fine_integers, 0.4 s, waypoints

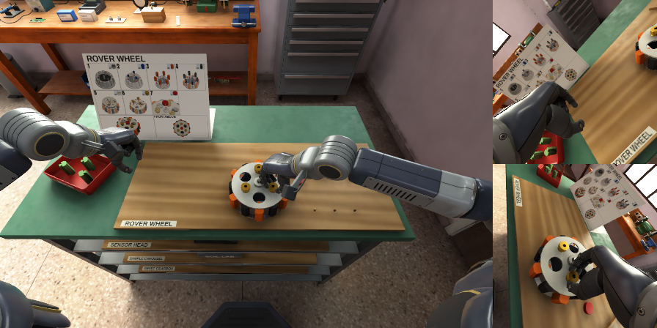R 449 -75 96, 0 0 -100, 68 73 0, 17, tips 14 31 124, 24 63 125, 5 63 125, -10 41 57, -21 41 52. L 474 297 173, 0 0 -100, -96 26 0, 17, tips 15 -25 124, 15 -69 126, 6 -43 74, -10 -40 66, -21 -39 59. Base. Head 0 52. Camera 108 1 638, 61 0 -79, 0 -100 0
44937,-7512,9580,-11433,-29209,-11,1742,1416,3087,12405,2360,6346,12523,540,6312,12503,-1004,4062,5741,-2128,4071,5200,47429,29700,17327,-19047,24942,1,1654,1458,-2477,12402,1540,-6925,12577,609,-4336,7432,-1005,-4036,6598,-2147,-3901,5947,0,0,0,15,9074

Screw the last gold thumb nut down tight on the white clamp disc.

45029,-7525,9555,-21632,-22783,24,242,1732,5232,11661,2185,5267,12225,538,5261,12087,-992,4239,5610,-2090,4080,5182,47418,29691,17334,-19047,24938,9,1675,1448,-2490,12401,1528,-6898,12571,600,-4350,7458,-1010,-4054,6601,-2126,-3915,5999,1,-12,0,28,9068
